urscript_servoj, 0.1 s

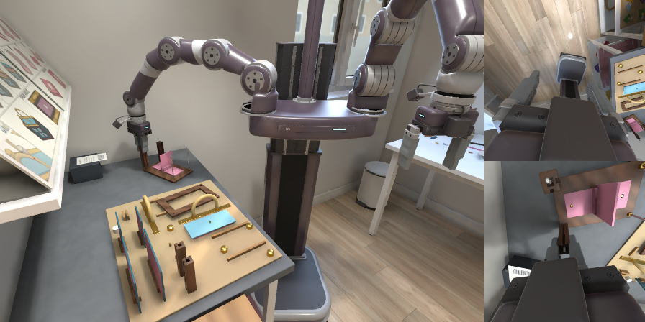R joints 109 65 11 63 0 41 104, -103 -678 116, 0 -1 -100, 54 84 0, 21. L joints -4 14 19 103 0 45 4, 425 163 325, 0 0 -100, 0 -100 0, 94. Torso joints 823. Base. Camera 923 -259 578, -89 2 -45, 1 100 1
servoj([1.8942, 1.1347, 0.1856, 1.0916, 0.0067, 0.7222, 1.8113]) # right
rq_move(198) # right
servoj([-0.0640, 0.2375, 0.3264, 1.7976, 0.0011, 0.7810, 0.0632]) # left
rq_move(0) # left
set_torso([0.823])
set_base([0.000, 0.000, 0.0000])

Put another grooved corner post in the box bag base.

servoj([1.8956, 1.1429, 0.1840, 1.0843, 0.0067, 0.7235, 1.8101]) # right
rq_move(254) # right
set_base([0.000, 0.000, 0.0003])
